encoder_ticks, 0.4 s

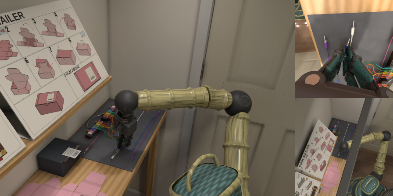R joints 149 40 69 112 -53 -95 -34, 559 -135 48, 15 -10 -98, 98 13 14, 6. Torso joints 98. Base. Camera -118 454 763, 60 -64 -48, -70 -71 6
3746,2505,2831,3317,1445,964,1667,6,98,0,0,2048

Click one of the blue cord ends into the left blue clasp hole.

3800,2451,2747,3306,1351,996,1968,0,98,0,0,2048
